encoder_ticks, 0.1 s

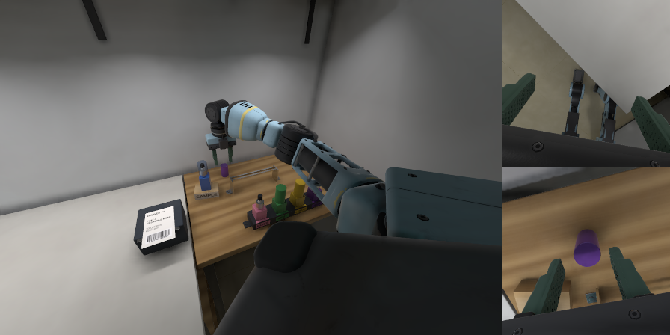R joints 113 51 -68 53 77 -98 34, 613 -522 79, 1 0 -100, -56 -83 0, 52. L joints 151 34 -90 105 118 -99 73, 442 134 272, 0 0 -100, 0 -100 0, 110. Torso joints 342. Head -57 34. Camera 183 -74 460, 45 -69 -57, -84 -54 0
3333,2625,1270,2646,2919,932,2434,52,3769,2437,1020,3243,3393,921,2880,110,342,1396,2440

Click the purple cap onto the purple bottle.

3315,2624,1272,2643,2917,950,2432,52,3769,2437,1020,3243,3393,921,2880,110,342,1397,2440
